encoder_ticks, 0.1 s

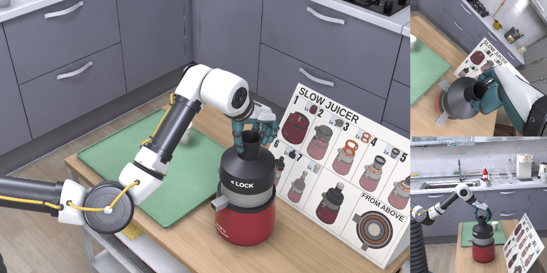R joints 50 64 76 52 -92 0, 473 -650 277, 0 -1 -100, 96 -28 0, 44, tips 15 18 124, 22 77 126, 4 77 126, -13 69 121, -27 71 109. Torso joints 309. Base. Camera -437 -956 1049, 71 33 -62, 41 -91 0
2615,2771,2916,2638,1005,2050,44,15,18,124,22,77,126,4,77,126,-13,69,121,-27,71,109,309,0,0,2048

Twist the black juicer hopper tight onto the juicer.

2604,2724,2962,2456,962,2273,29,18,55,113,20,54,120,4,63,122,-13,69,122,-27,71,109,309,0,0,2048
